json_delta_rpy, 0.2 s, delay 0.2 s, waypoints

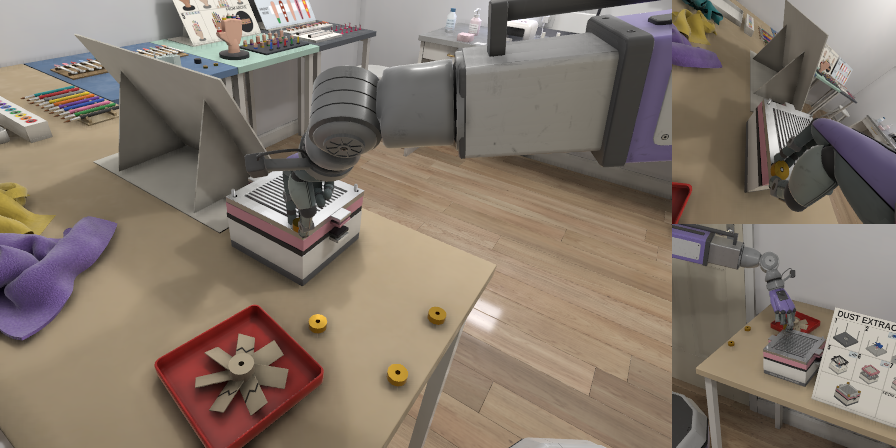R 669 126 876, 0 0 -100, 77 -64 1, 18, tips 15 31 122, 24 62 123, 6 65 123, -8 31 76, -18 32 68. Base. Camera 391 517 1216, 40 -71 -58, -85 -52 5

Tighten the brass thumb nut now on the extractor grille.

{"arm": {"position": {"x": -0.9, "y": 0.3, "z": 0.5}, "rotation": {"roll": -0.1, "pitch": 0.5, "yaw": -4.3}, "grip": 0.02, "thumb": {"thumb_x": 2.1, "thumb_y": 24.7, "thumb_z": -9.9}, "index": {"index_x": -2.0, "index_y": -11.7, "index_z": -3.0}, "middle": {"middle_x": -0.6, "middle_y": -10.7, "middle_z": -3.3}, "ring": {"ring_x": 0.0, "ring_y": -1.2, "ring_z": -4.9}, "little": {"little_x": 2.0, "little_y": -1.6, "little_z": -6.5}}, "base": {"forward": -0.1, "left": 0.0, "turn_left": 0.0}}
